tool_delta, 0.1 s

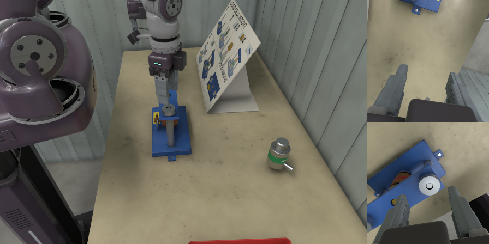R -47 401 566, -1 100 -1, -32 -1 -95, 56. L -126 369 826, -1 100 1, -98 -1 -19, 56. Base. Camera 618, -1 67 75, 100 2 0

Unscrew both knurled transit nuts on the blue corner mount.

R500500500500500500500 L543481511501501549500 B500500500
